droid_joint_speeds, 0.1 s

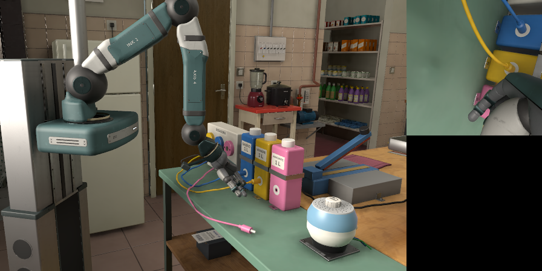R joints -17 46 134 -44 -77, 501 106 78, 61 -43 -67, 29 90 -31, 16, tips 15 25 124, 15 69 126, 6 44 74. Torso joints 787. Base. Camera 605 -914 488, -21 95 -22, 98 22 1

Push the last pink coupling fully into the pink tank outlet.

[0.32, 0.21, 0.01, -0.45, 0.66, 0.83, 0.000, 0.000, 0.000, 0.000, 0.000, 0.000, 0.000, 0.000, 0.000, 0.000, 0.000, 0.000, 0.00]
